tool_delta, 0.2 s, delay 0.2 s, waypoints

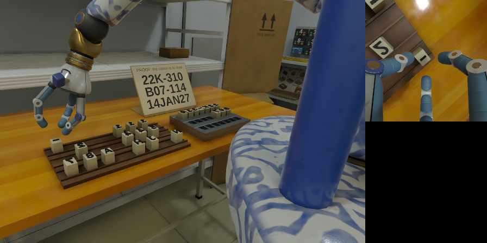R -292 234 536, -33 91 -24, -87 -19 46, 42, tips 0 -29 147, 25 14 146, -25 15 147. Base. Camera 315, 2 37 93, 100 -5 0

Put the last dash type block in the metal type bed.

R506505513499500500499t500501500i500500500m501500500 B501499500
